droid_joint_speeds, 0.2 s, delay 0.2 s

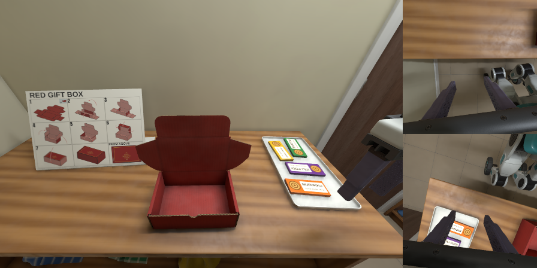R joints 97 87 -67 125 -71 114 -138, 299 -380 171, 0 0 -100, 0 100 0, 70. L joints 138 87 -108 125 -70 112 -138, 298 379 172, 0 0 -100, 0 -100 0, 70. Torso joints 284. Base. Camera 157 -12 451, 81 -11 -57, -14 -99 0

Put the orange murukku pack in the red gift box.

[0.00, 0.01, 0.00, 0.00, 0.00, 0.00, -0.01, 0.45, 0.00, -0.01, 0.00, 0.00, 0.00, 0.00, 0.01, 0.45, 0.000, 0.044, -0.001, 0.09]
